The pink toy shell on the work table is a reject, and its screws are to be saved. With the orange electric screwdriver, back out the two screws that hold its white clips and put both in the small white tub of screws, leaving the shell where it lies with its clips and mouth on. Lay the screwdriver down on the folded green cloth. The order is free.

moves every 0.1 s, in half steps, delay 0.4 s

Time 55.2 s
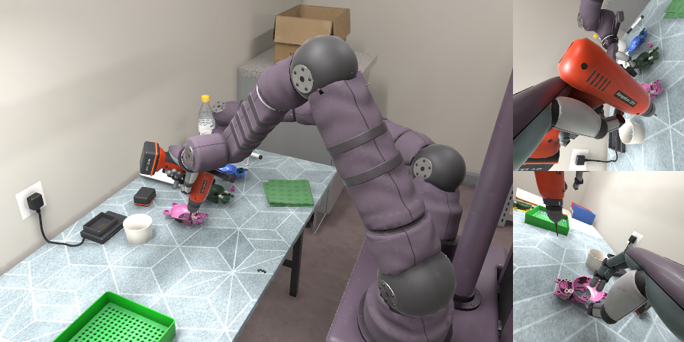C530 R457688542488592462424467445022t515524640i524560640m507560641r491532570l478532563e559619540 L450651492451586514509521403000t553459630i520461633m505475573r491478568l481480576e527548409

L491486493513442478500
L491486493512448482500
L493488493508458487500
L495488495507470491500
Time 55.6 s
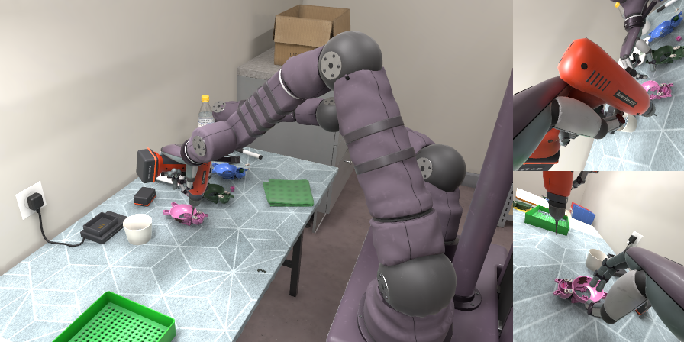C530 R457688542488592462424467445022t515524640i524560640m507560641r491532570l478532563e559619540 L450650491462593504544522413000t553459630i520461633m505475573r491478568l481480576e539549421

L497490494503482494500
hold
hold
hold
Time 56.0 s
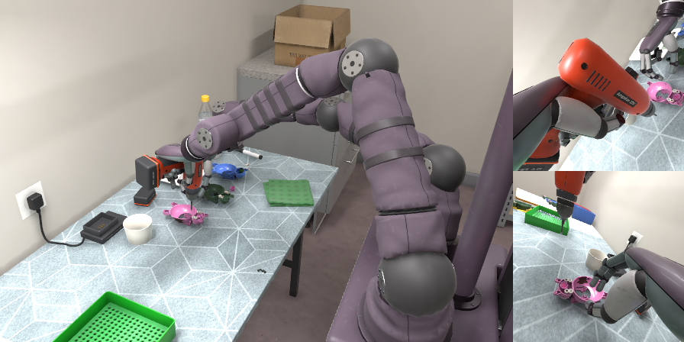C530 R457688542488592462424467445022t515524640i524560640m507560641r491532570l478532563e559619540 L449650490471596501567521429000t553459630i520461633m505475573r491478568l481480576e549554432

hold
hold
hold
R501496494
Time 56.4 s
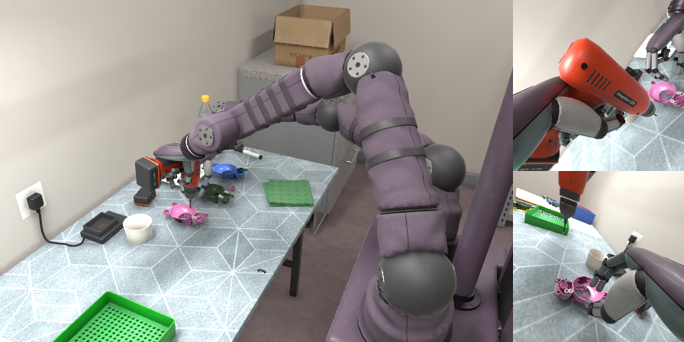C530 R457688542488592462424467445022t515524640i524560640m507560641r491532570l478532563e559619540 L449649489473596500571520433000t553459630i520461633m505475573r491478568l481480576e552556436

R499496494 L501492496
L501492496502500498500
hold
R501498496
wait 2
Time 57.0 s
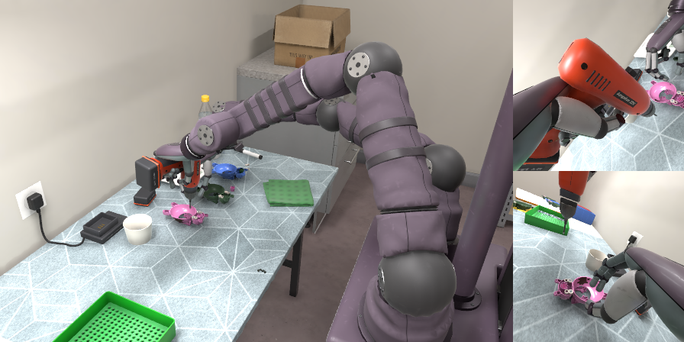C530 R457688542488592462424467445022t515524640i524560640m507560641r491532570l478532563e559619540 L449649489473596500571520433000t553459630i520461633m505475573r491478568l481480576e552556436

hold
R501502496
R501508496500502500500
R499518494
R499526492500504500500
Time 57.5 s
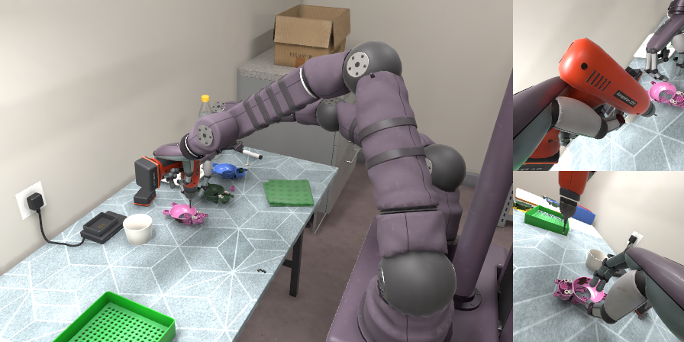C530 R457688542488592462424467445022t515524640i524560640m507560641r491532570l478532563e559619540 L449649489473596500571520433000t553459630i520461633m505475573r491478568l481480576e552556435

R498532488
R498536484
R498536484
R496532484
